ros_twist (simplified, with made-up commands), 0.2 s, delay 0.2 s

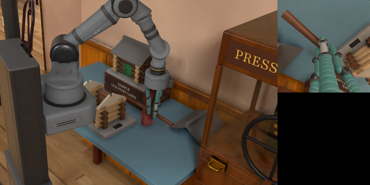R 460 4 152, 1 0 -100, -98 -21 -1, 25. Base. Camera -308 -1050 997, 47 73 -50, 86 -51 7

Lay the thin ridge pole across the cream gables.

twist: {linear: {x: -0.127, y: 0.167, z: 0.126}, angular: {x: 0.00, y: -0.02, z: 0.05}}
gripper: {position: 0.015}
cmd_vel: {linear: {x: 0.000, y: 0.000}, angular: {z: 0.00}}
